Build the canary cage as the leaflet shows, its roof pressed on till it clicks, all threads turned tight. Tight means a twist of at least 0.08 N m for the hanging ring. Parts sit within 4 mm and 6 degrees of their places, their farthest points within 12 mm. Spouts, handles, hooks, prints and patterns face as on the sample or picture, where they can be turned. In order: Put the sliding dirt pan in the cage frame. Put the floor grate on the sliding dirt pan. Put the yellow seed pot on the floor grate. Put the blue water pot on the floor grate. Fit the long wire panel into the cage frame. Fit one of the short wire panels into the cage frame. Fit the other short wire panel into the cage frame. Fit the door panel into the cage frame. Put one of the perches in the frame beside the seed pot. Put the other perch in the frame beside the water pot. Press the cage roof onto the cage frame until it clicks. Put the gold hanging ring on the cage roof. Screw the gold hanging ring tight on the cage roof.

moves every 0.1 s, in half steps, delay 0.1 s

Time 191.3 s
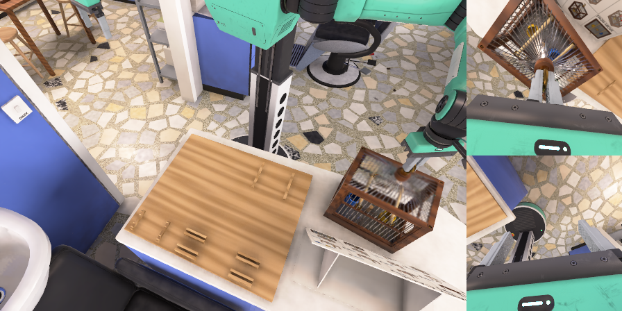C554 R378617471501600500424500565110e368576562 L616653349500600499403500526006e657586432

L501496504500612500500
L501496504500612500500e498498494
L503496503499612498500
L503496503499612498500e498500494
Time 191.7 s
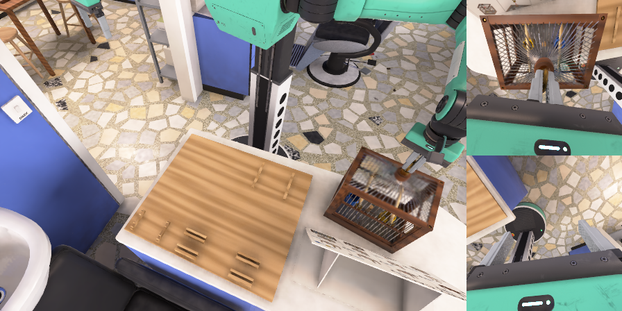C554 R378617471501600500424500565110e368575562 L616653349499600499445500584006e657585432

L503496503499612498500
L503496503500612500500e500494496
L503496503499606498500
L503496501499586498540e500498496
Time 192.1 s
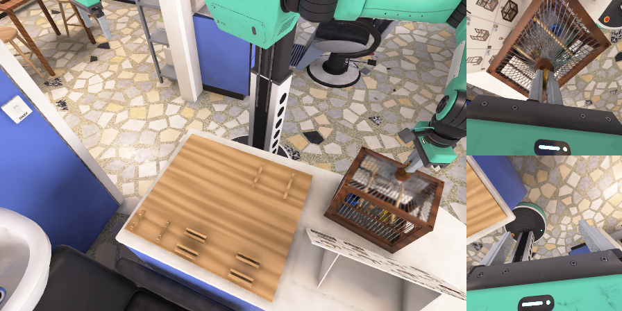C554 R378617471501600500424500565110e368575562 L616653349499600500525500597006e657584432

L503496501500524500540
L501498502500458500538
L501498504499416498500e501502497
L499498503499396498500e498506501
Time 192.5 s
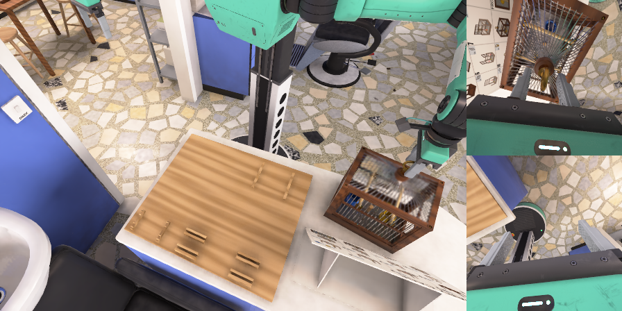C554 R378617471501600500424500565110e368575562 L616653349499600500527500596048e657584432

L499498503500388500500e500508500
L501498502500388500500
L501498504500388500500e500504500
L501498502500388500500
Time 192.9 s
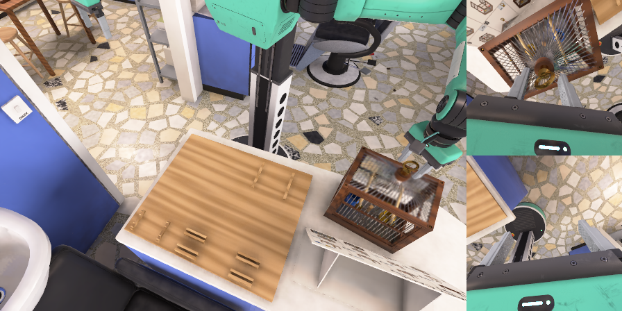C554 R378617471501600500424500565110e368575562 L616653349500600500448500585048e657585432

L501498502500388500500e500508500
L501498502500388500500
L501498502500388500500e500508500
L499498503500388500500
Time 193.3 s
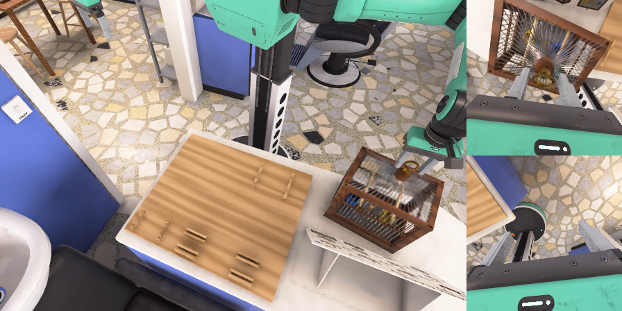C554 R378617471501600500424500565110e368575562 L616653349500600500402500519048e657586432

L500498504498388501500e500504500
Re499502498 L501498504500390500500e500510500
L501498504500394500500
L501498502500408500500
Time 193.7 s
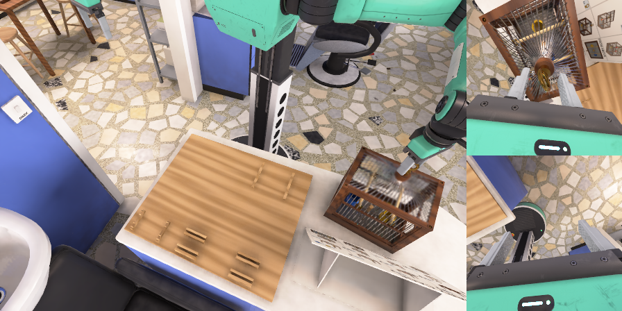C554 R378617471501600500424500565110e368575562 L616652349500600500420500441048e657587432

L501500502500444500500
hold
hold
L500498504500500500500
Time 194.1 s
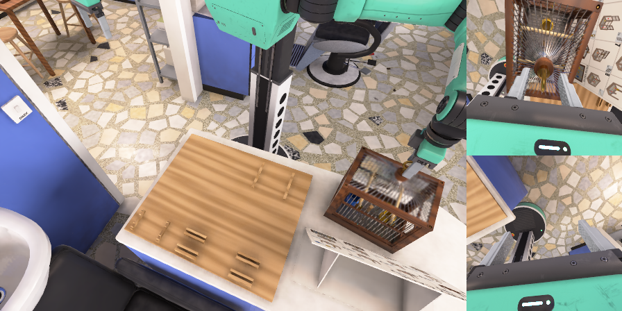C554 R378617471501600500424500565110e368575562 L616653349500600500444500417048e657587432

Le501506502
hold
hold
L501498502500532500460
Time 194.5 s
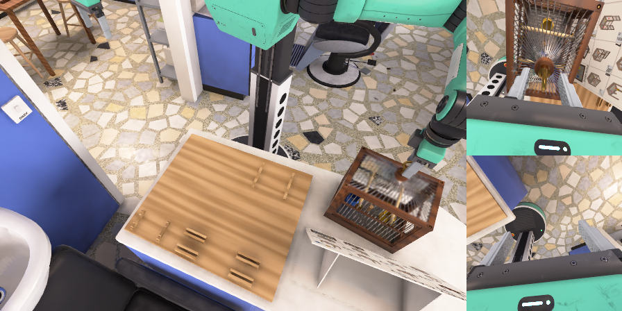C554 R378617471501600500424500565110e368575562 L616653349500600500444500417048e657588432

L501498502500566500460e499500496
L501498502500590500462
L501498502498604501500e501498502
L501500502498612501500
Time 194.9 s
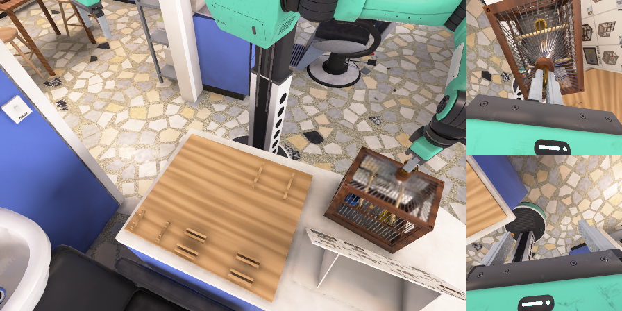C554 R378617471501600500424500565110e368575562 L616653349500600499403500474006e657587432

L501500502500612500500e499498496
L499500503500612500500
L501500502500612500500e501492497
L501500502500612500500
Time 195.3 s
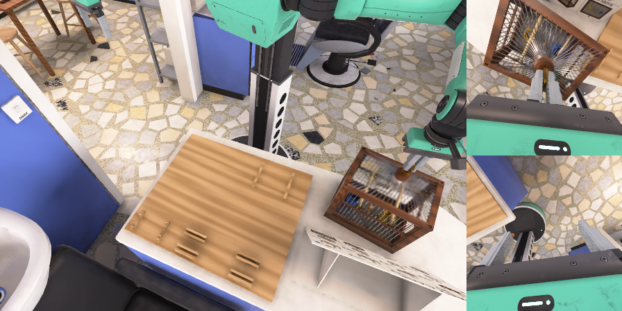C554 R378617471501600500424500565110e368575562 L616653349500600500411500545006e657585432

Re499504498 L501500502500612500500e499502498
L501500502501612502500
L501500502501614502500e498500494
L501500502500614500500
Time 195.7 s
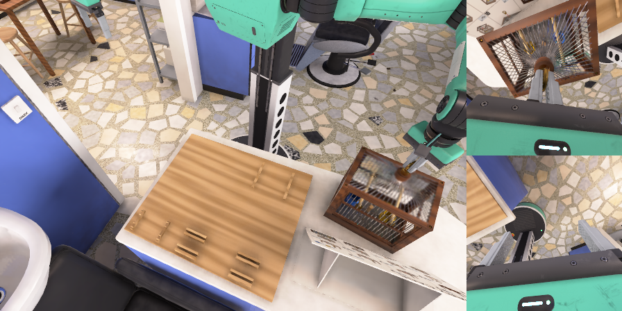C554 R378617471501600500424500565110e368575562 L616653349500600500474500596006e657585432

L501500502501612502500e501494497
L501500502501604502500
L501500502500586500540e501500497
L501500502500524500540
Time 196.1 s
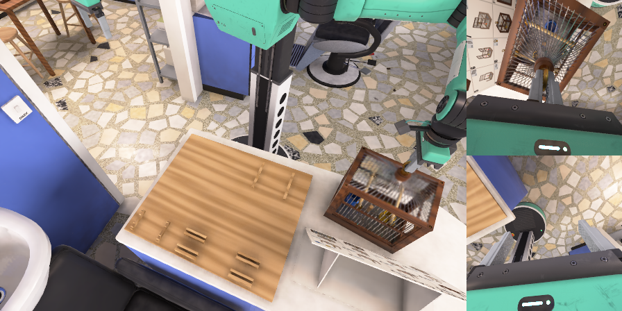C554 R378617471501600500424500565110e368576562 L616653349500600500547500589021e657584432

L501498504501458502527
L501498504501416502500e502504499
Re500494500 L501498504500396500500e501510497
L499498503500388500500
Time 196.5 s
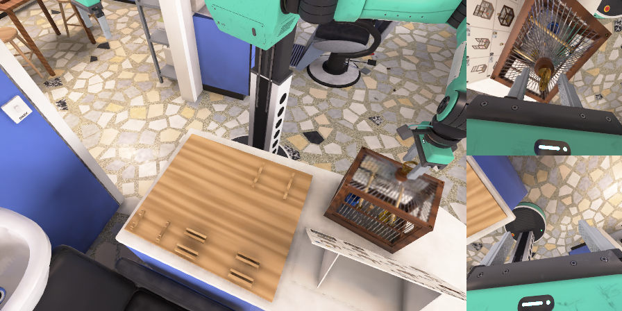C554 R378617471501600500424500565110e368576562 L616653349500600500498500600048e657585432

L499496503500388500500e499502498
L501498504500388500500
L501498502499388498500e501504502
L501498502500388500500
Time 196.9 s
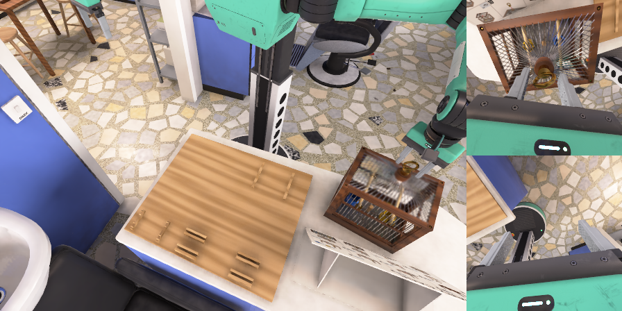C554 R378617471501600500424500565110e368575562 L616653349500600499424500565048e657585432

L499498503500388500500e499508498
L501498504500388500500
L501498502500388500500e499508498
L501498502500388500500
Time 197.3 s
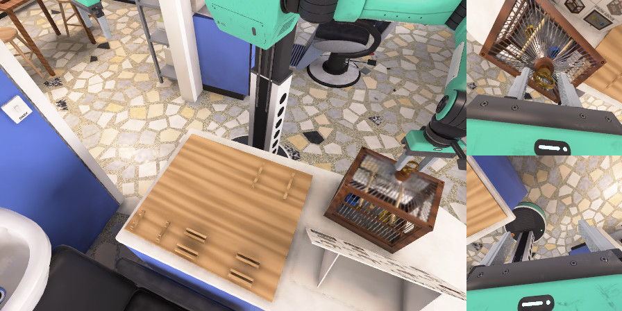C554 R378617471501600500424500565110e368575562 L616653349500600500403500477048e657587432

L499498503500388500500e499508498
L500498504500396500500
L501498504500414500460
L501498502500474500460e499504496
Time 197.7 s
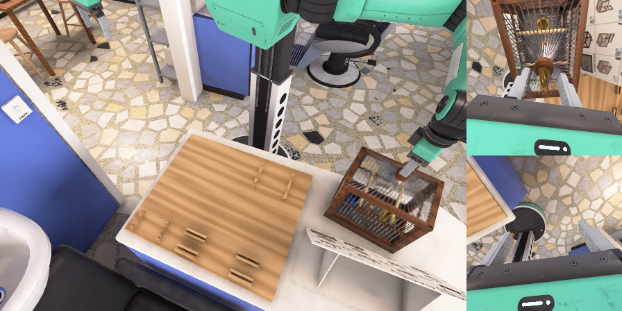C554 R378617471501600500424500565110e368575562 L616653349500600500436500423038e657587432

L501498502500542500462
L501498502498586501500e500498500
L501500502498606501500
L501500502500612500500e499498496
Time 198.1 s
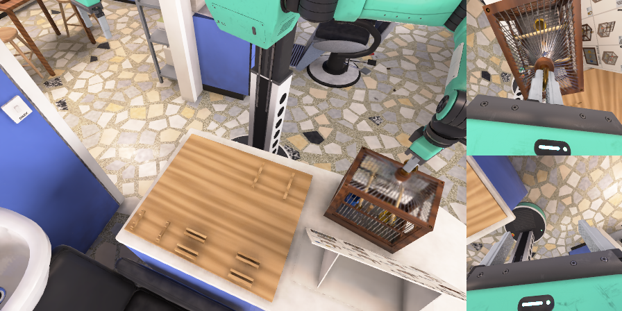C554 R378617471501600500424500565110e368575562 L616653349500600500407500464006e657587432

Re499502498 L501500502500612500500
L501500502500612500500
L501500502500612500500
L501500502500612500500
